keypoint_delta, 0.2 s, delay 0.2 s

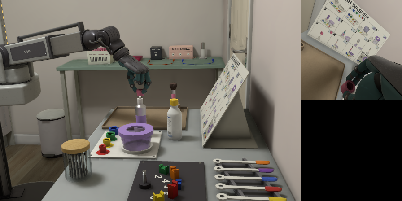R -54 313 1250, 0 100 1, 94 0 -35, 19, tips 15 31 121, 24 65 123, 6 65 122, -8 29 65, -17 31 57. Base. Camera 466, -1 28 96, 100 4 0

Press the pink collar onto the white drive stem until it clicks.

R503462416513500493485500503t503521491i498488496m499489495r500500500l501500500 B500500500
